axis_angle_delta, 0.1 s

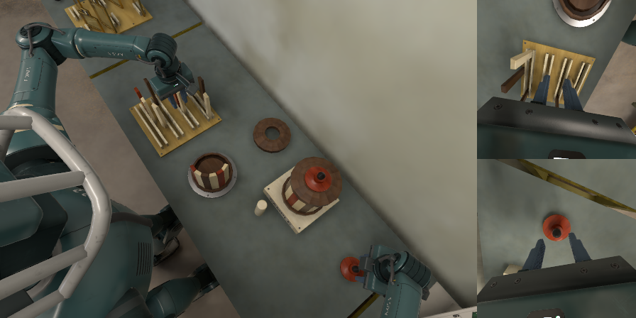R 548 -392 74, 0 0 -100, -84 -54 0, 47. L 394 318 178, 0 -1 -100, -100 -1 0, 26. Base. Camera 256 -169 871, 24 30 -93, 81 -58 2

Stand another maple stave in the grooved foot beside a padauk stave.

left position: 1.6 4.1 -0.3; rotation: 0.81 -0.52 -0.26 0.2
